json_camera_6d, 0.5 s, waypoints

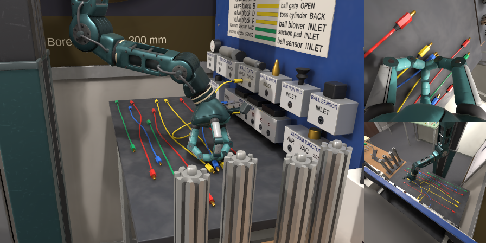R 79 98 803, 8 98 -20, -78 -7 -62, 3, tips 0 -10 135, 7 4 134, -10 5 136. Base. Camera 375, 1 -94 -34
{"arm": {"position": [0.079, 0.098, 0.803], "rotation": [0.619, -0.207, -0.758, -0.782, -0.066, -0.620], "gripper": 0.003, "thumb": [0.000, -0.010, 0.135], "index": [0.007, 0.004, 0.134], "middle": [-0.010, 0.005, 0.136]}, "base": [0.000, 0.000, 0.000]}

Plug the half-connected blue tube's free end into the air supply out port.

{"arm": {"position": [0.078, 0.066, 0.792], "rotation": [0.618, -0.211, -0.758, -0.782, -0.065, -0.620], "gripper": 0.000, "thumb": [0.000, -0.003, 0.131], "index": [0.001, 0.001, 0.130], "middle": [-0.001, 0.000, 0.129]}, "base": [0.000, 0.000, 0.000]}
